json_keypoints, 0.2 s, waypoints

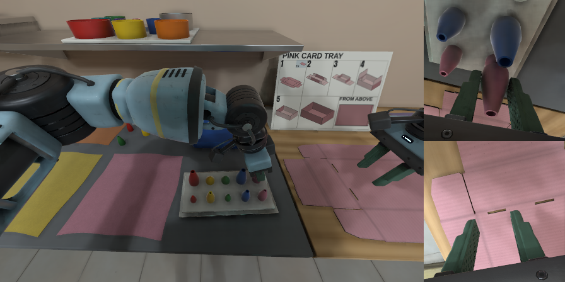R 412 -367 112, 1 1 -100, 100 1 1, 38. L 443 -120 60, 3 -35 -94, 100 9 0, 31. Base. Head 2 44. Camera 216 2 392, 72 2 -70, 3 -100 0
{"right": {"points": [410.8, -367.6, 231.6, 382.9, -367.2, 111.4, 440.7, -366.5, 111.9]}, "left": {"points": [439.1, -78.2, 172.7, 468.6, -117.8, 60.4, 417.3, -122.3, 60.3]}, "base": [0.0, 0.0, 0.000], "head": [0.029, 0.770]}

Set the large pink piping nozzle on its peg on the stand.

{"right": {"points": [410.6, -367.6, 231.8, 382.7, -367.2, 111.6, 440.5, -366.5, 112.1]}, "left": {"points": [439.0, -78.3, 166.9, 466.3, -118.0, 54.5, 419.6, -122.2, 54.4]}}
